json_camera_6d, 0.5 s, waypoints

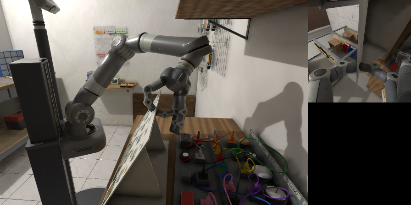R 0 34 594, -57 81 -12, 80 58 13, 0, tips 0 -15 158, 30 95 176, 0 8 160, -30 94 176. Base. Camera 1336, 0 -94 -34
{"arm": {"position": [0.000, 0.034, 0.594], "rotation": [-0.176, 0.028, 0.984, 0.804, 0.581, 0.127], "gripper": 0.000, "thumb": [0.000, -0.015, 0.158], "index": [0.030, 0.095, 0.176], "middle": [0.000, 0.008, 0.160], "ring": [-0.030, 0.094, 0.176]}, "base": [0.000, 0.000, 0.000]}

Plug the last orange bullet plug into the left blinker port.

{"arm": {"position": [0.000, 0.035, 0.594], "rotation": [-0.177, 0.028, 0.984, 0.801, 0.584, 0.128], "gripper": 0.047, "thumb": [0.000, -0.039, 0.159], "index": [0.030, 0.118, 0.162], "middle": [0.000, 0.032, 0.161], "ring": [-0.030, 0.114, 0.165]}, "base": [0.000, 0.000, 0.000]}
